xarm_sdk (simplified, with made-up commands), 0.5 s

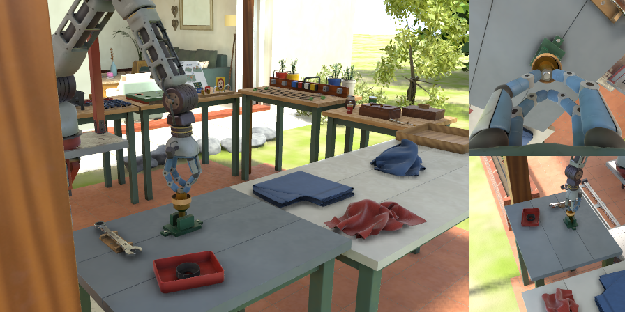R 660 193 131, 0 0 -100, -83 -56 0, 14, tips 19 -15 147, 18 15 146, -18 6 143, -18 -6 143. Camera 1692 -491 590, -73 62 -29, 65 76 0
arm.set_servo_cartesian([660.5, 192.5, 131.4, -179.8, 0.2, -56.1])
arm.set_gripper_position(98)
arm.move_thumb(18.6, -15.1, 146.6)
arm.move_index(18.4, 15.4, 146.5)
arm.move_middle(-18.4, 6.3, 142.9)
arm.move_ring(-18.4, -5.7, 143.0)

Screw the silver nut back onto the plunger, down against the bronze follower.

arm.set_servo_cartesian([655.6, 187.8, 131.9, -179.8, 0.2, -35.9])
arm.set_gripper_position(113)
arm.move_thumb(18.7, -16.2, 146.7)
arm.move_index(18.4, 16.3, 146.5)
arm.move_middle(-18.4, 7.3, 143.0)
arm.move_ring(-18.4, -6.7, 143.1)
